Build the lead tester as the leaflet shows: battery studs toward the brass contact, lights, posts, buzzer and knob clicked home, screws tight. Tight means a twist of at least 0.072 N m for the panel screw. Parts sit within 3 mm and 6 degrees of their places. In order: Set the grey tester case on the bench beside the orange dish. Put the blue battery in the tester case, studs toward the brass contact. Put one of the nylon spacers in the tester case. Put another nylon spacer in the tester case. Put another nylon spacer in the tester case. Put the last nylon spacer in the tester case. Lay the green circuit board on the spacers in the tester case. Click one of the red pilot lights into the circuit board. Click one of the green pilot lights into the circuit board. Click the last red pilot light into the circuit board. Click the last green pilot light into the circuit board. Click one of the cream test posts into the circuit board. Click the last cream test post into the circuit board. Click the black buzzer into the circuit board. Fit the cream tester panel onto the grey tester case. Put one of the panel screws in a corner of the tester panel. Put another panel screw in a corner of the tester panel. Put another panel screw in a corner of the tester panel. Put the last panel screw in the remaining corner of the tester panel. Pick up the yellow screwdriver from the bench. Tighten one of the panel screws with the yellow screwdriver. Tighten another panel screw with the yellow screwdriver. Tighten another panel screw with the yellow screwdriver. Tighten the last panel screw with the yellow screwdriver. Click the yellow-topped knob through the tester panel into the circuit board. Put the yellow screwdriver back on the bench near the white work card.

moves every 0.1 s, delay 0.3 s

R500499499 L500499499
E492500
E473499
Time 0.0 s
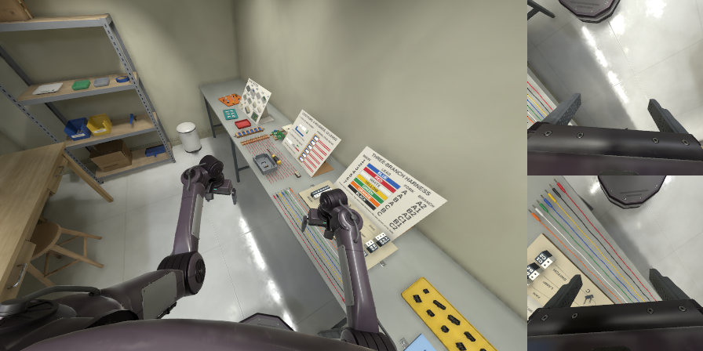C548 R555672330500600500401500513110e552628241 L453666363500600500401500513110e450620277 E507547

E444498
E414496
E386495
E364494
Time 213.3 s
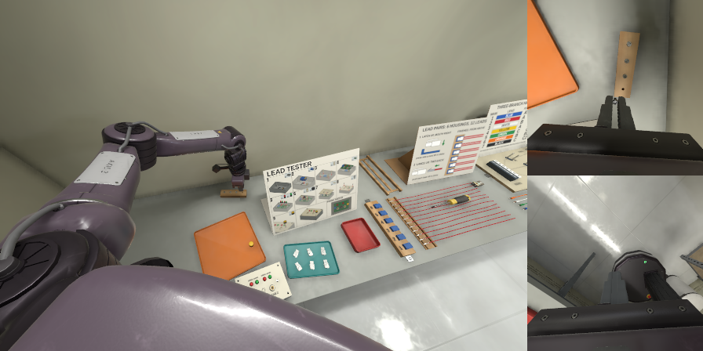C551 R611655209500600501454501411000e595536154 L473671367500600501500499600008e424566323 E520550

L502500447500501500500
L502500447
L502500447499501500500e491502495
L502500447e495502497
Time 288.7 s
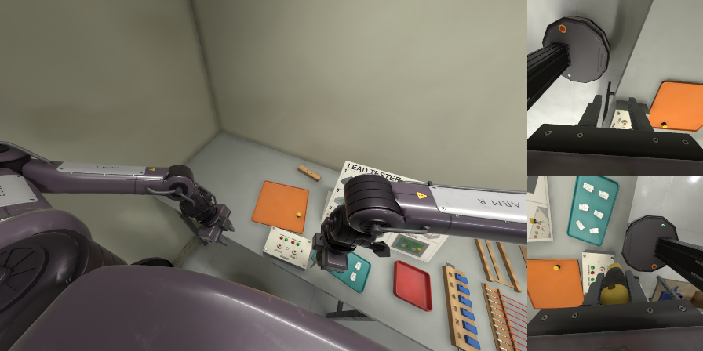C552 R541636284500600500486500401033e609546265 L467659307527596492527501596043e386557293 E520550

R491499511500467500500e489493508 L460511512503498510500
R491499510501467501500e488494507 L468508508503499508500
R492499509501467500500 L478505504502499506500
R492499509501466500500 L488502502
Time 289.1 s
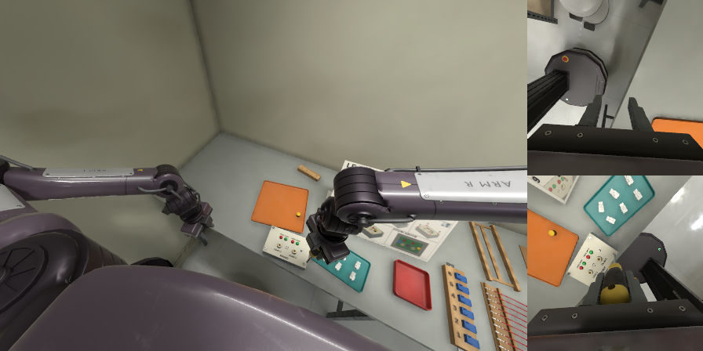C551 R538636289500600500537499407033e601536270 L446665314509600497524501597043e382557288 E520550

R492499509500466500500 L495501501501500502500
R492499510500467500500
R492499511501467501500 L500499499500500500500
R492498510501466501500
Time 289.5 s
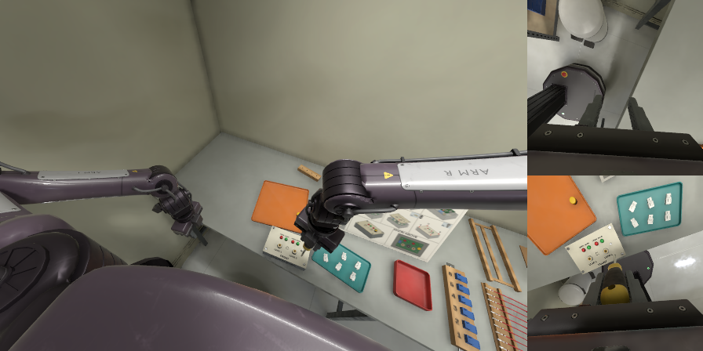C551 R534635294500600500578500438033e596533273 L435668317501600500523500597043e381557286 E520550

R492498509500466500500
R492499509500467500500 L501499499
R492499510500467500500
R492499510501466500500
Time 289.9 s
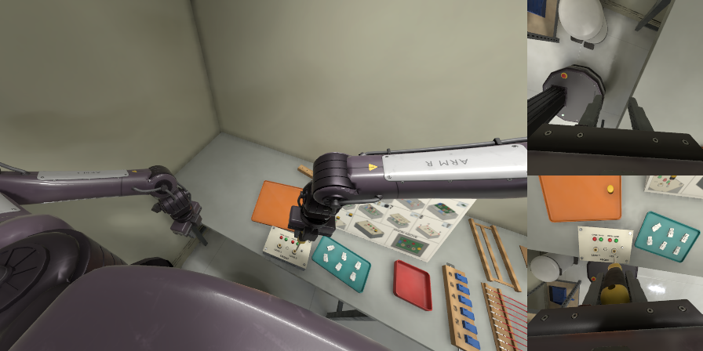C551 R530635299500600500599500485033e591531275 L434668317500600500523500597043e381557285 E520550

R491499510501466501500
R492498509500467500500
R492498509500467500500
R492499510501466500500
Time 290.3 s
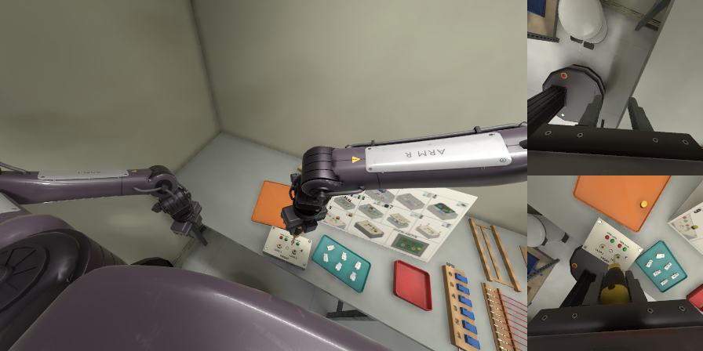C551 R526635304500600500593500536033e585528278 L435668317500600500523500597043e381557286 E520550

R492499510501466501500
R492499510500467501500
R492498510500467500500
R492498510501466500500e478491502
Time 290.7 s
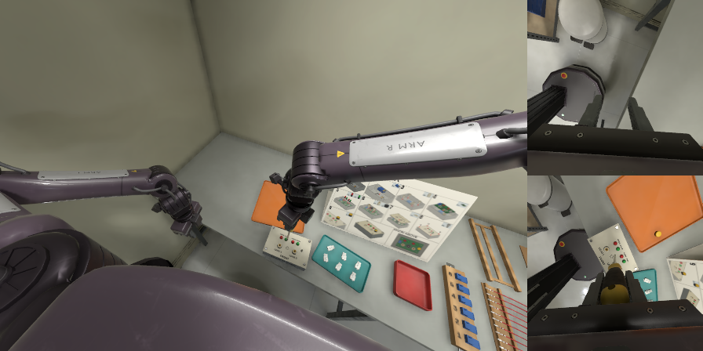C551 R522635309500600500563500578033e578525279 L435668317500600500523500597043e381557286 E520550

R492499509501466500500
R492499509500467500500
R492499509500467500500
R492498510501466500500e483499501
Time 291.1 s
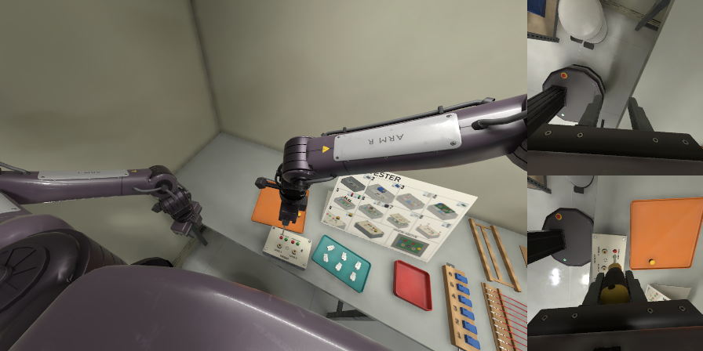C551 R518635314500600500515500599033e571522280 L435668317500600500523500597043e381557286 E520550

R492498510500467500500e491507504
R493499509500469500500e494510506
R495501506500472501500e491505504
R496502504500478500500e489501501
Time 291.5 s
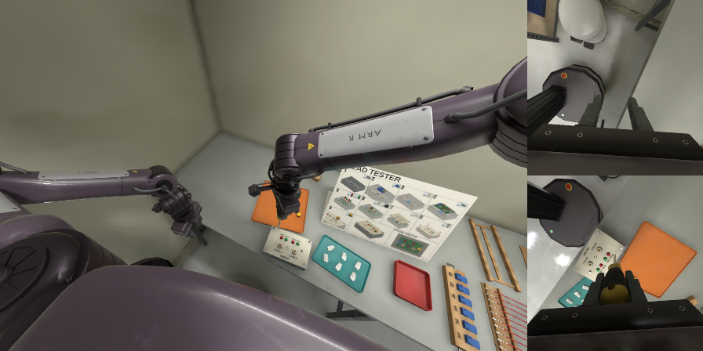C551 R514635319500600500464500593033e563520280 L435668317500600500523500597043e382557286 E520550

R498504503501488500500
R498507501501496500500
R499505500
R501501499500500500500
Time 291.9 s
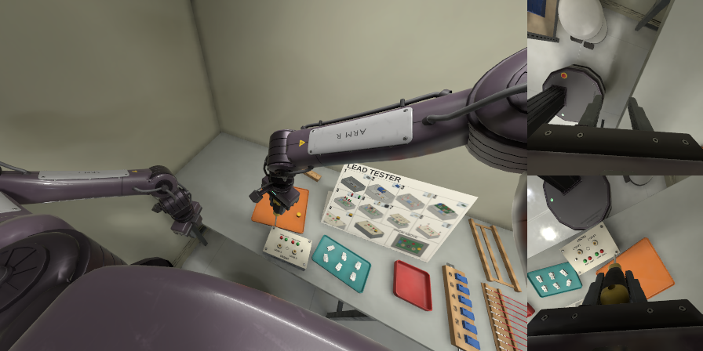C551 R512635323500600500429500571033e560522282 L435668317500600500523500597043e381557285 E520550

hold
R501499498
hold
hold
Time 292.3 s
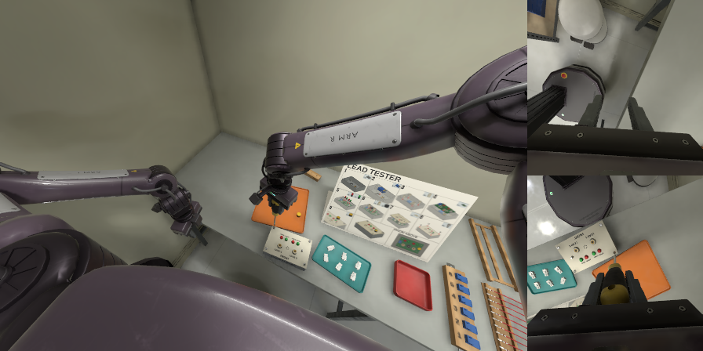C551 R511637324500600500427500568033e559523282 L435668317500600500523500597043e382557285 E520550

R501499498 L501499498
R502499497 L502499498
hold
L501498499
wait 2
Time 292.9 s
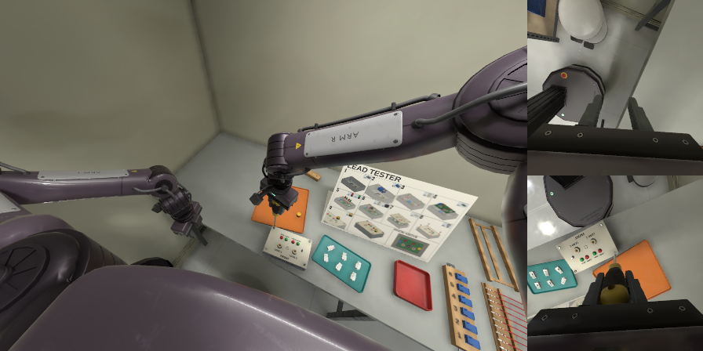C551 R511637323500600500427500568033e559523282 L435668317500600500523500597043e382557286 E520550

R499501499500505501500
R499503500500510501500e504512505
R500505499500511501500e507516506
R501506498500510500500e504514505
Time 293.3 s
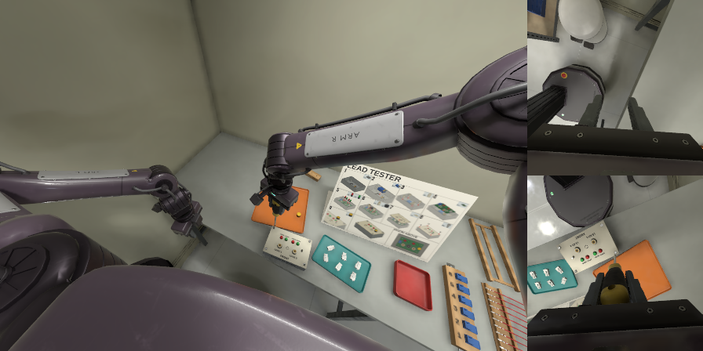C551 R511637323500600500427500568033e559523282 L435668317500600500523500597043e382557286 E520550

R500506499500506500500
R500505499500502500500
R500505498
R500504498500504500500
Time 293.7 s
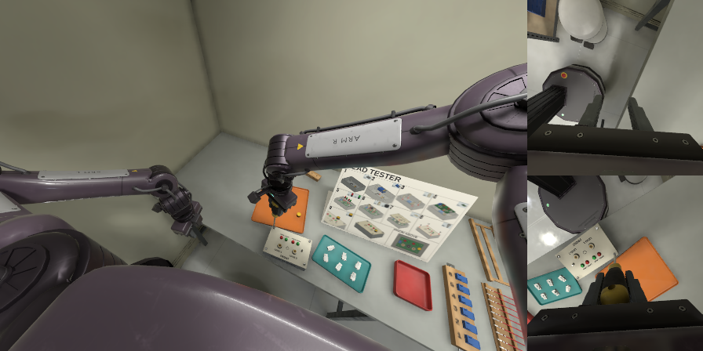C551 R511640323499600500438500578033e562528284 L435668317500600500523500597043e381557286 E520550

R501502499500524500500
R501500499500545501500
R501500499500554501500
R500500499500555501500
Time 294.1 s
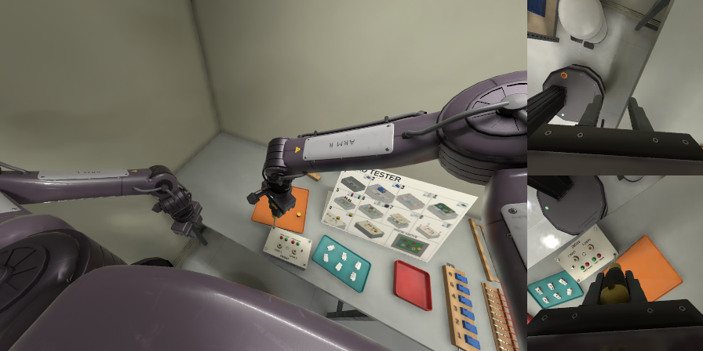C551 R511642324500600500442500581033e561530285 L435668317500600500523500597043e382557286 E520550

R500500499501555501500
R500500499501556501500
R500500499500556501500e503515502
R500500500500555501500
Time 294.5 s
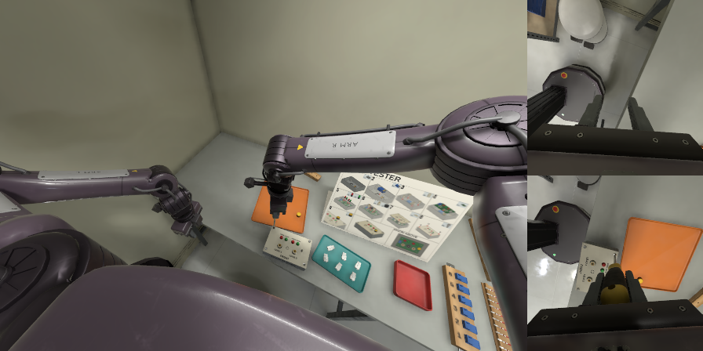C551 R511642324500600500514500599033e566537286 L435668317500600500523500597043e381557286 E520550

R500500499500555500500
R500500499501555500500e501511501
R501500499501555501500e499499500
R501500499501556501500e499499500
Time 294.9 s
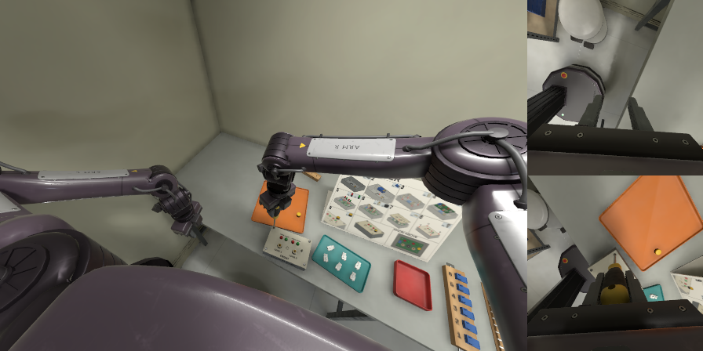C551 R511643324500600500584500554033e569544287 L435668317500600500523500597043e381557286 E520550

R500500499500556500500e497503501
R500500499500555500500e495500501
R500500499500555500500e499500500
R500500499501555500500e500502500
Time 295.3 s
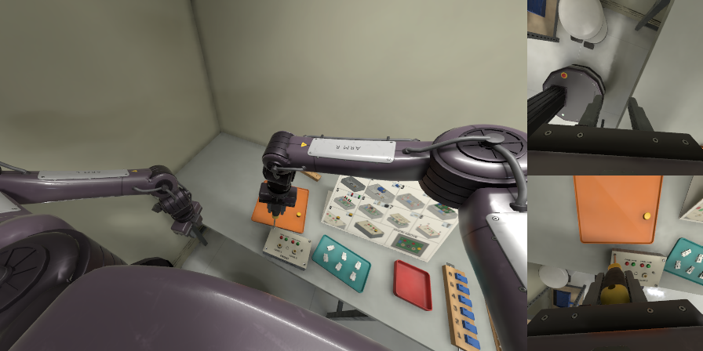C551 R511642324500600500596500472033e569546287 L435668317500600500523500597043e381557286 E520550

R500500499501555500500e499498500 L501499499
R500500499500556500500e500500500
R500500499500556500500e500501500
R500500499500555500500e500499500
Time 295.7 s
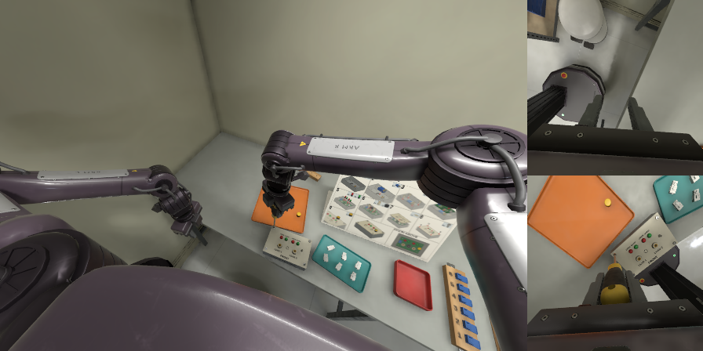C551 R511642323501600499542499409033e569546287 L435668317500600500523500597043e381557286 E520550

R500500499501555500500e501501500
R500500498501552500500e501500500
R501500499500532501500
R501500499500511501500
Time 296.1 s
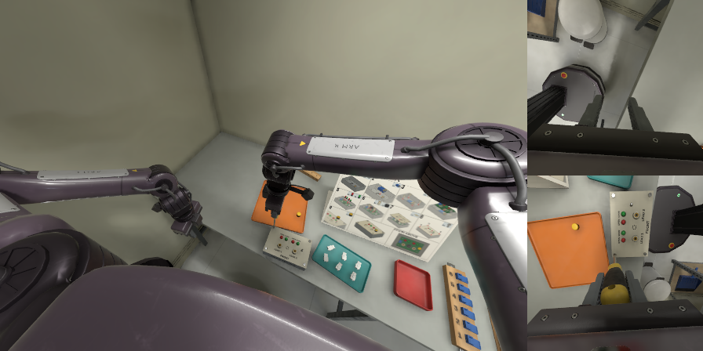C551 R511642324500600499459499409033e569545287 L435667317500600500523500597043e381557286 E520550

hold
hold
R500497499
R500494499501495500500
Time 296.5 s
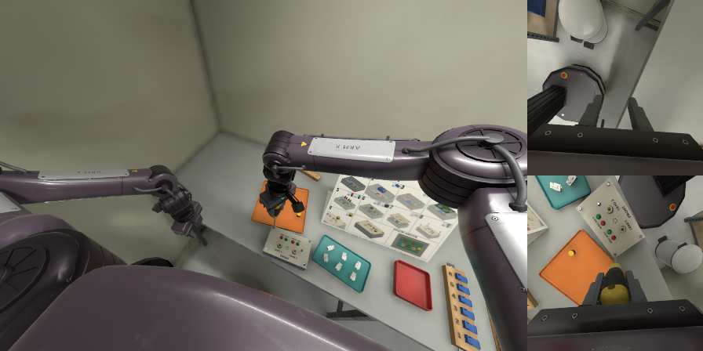C551 R511642324500600499420499440033e569546287 L435668317500600500523500597043e382557286 E520550

R500494499501476500500e493488500
R501496498500455500500e492482499
R501498498500446500500e490484499
R501499499500445500500
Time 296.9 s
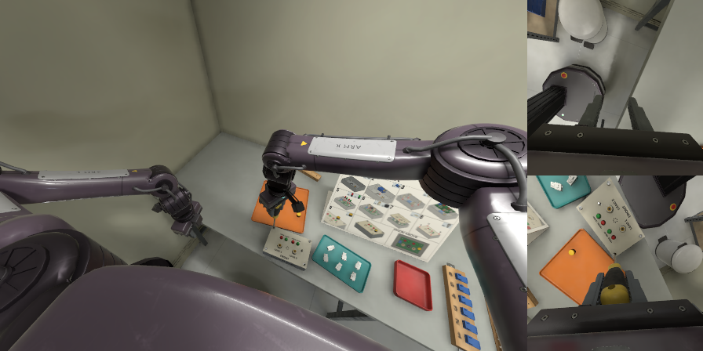C551 R511641323500600499422499438033e569545287 L435668317500600500523500597043e382557286 E520550

R501499499501445500500e489483498
R501499499501445501500
R501498499500445501500
R501499498500445500500
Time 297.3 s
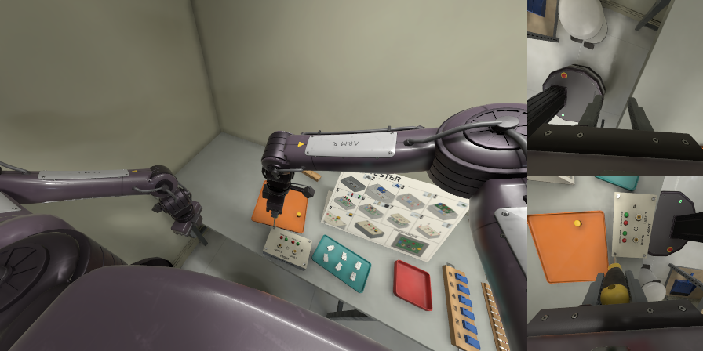C551 R511641324501600499497499400033e565535286 L435668317500600500523500597043e382557286 E520550

R500499498501445500500e495496499
R500499499501445500500e500501500
R501499499500445500500e499503501
R501499499500444500500e499502501
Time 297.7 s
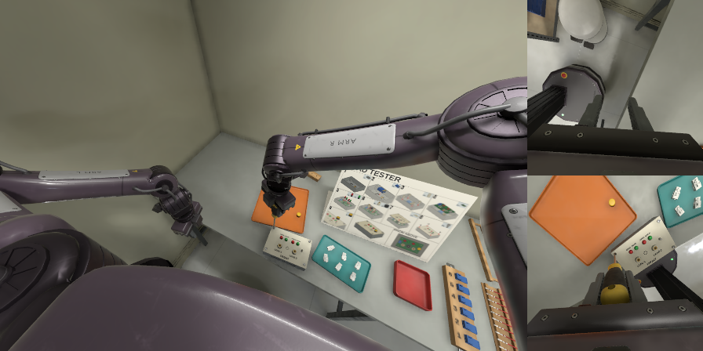C551 R511641323501600499566499425033e562530285 L435668317500600500523500597043e382557286 E520550

R501499499501444501500e501500500
R501499498501445501500e499499500
R501499498500445500500e497499500
R500499499500445500500e498500500
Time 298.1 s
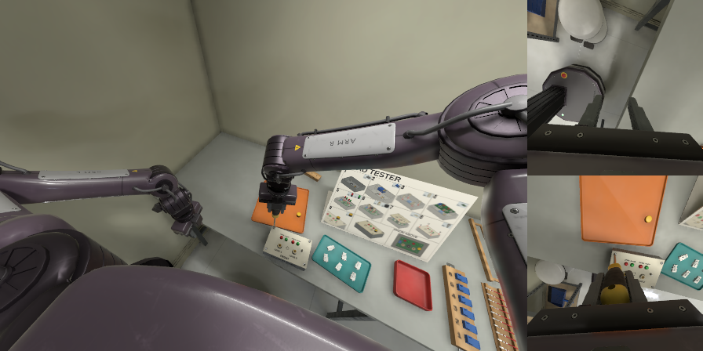C551 R511641324500600500599500511033e562530285 L435668317500600500523500597043e382557286 E520550

R500499499500444500500e500503501
R500499498500444500500e499500500
R501499498500445501500e498500500
R501499498500445501500e499503501
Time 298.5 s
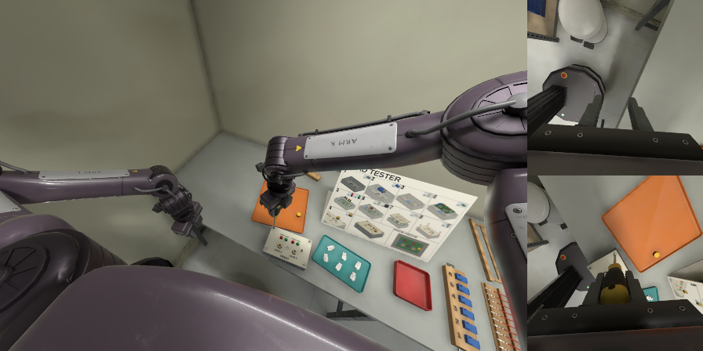C551 R511641324500600500565500576033e562530285 L435668317500600500523500597043e382557286 E520550

R501499499501445500500e499502501
R500499499501448500500e495498500
R500502498500468500500
R501506498500493500500
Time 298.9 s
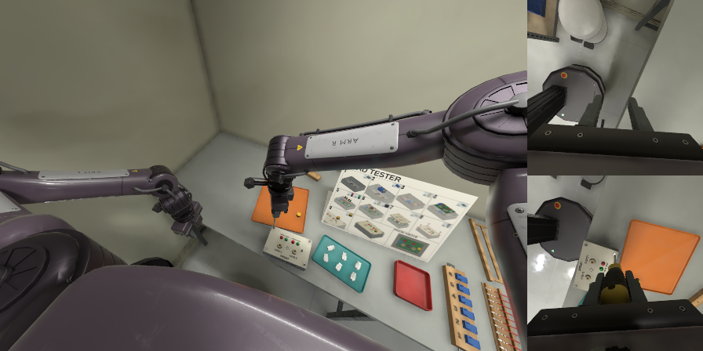C551 R511641323499600500485500599033e563530285 L435668317500600500523500597043e382557286 E520550

R500504499500522500500
R500501499500545500500
R501500499500554501500
R501500499500556501500
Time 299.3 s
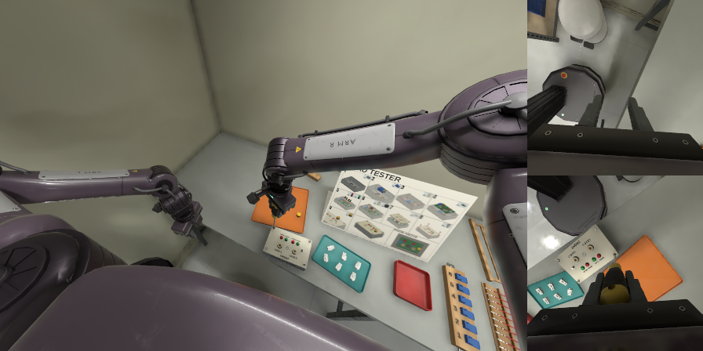C551 R511642323499600500442500581033e561530285 L435668317500600500523500597043e382557286 E520550

R501500499500556501500
R500500499500555500500
R500500499500555500500e503515502
R500500498501556500500
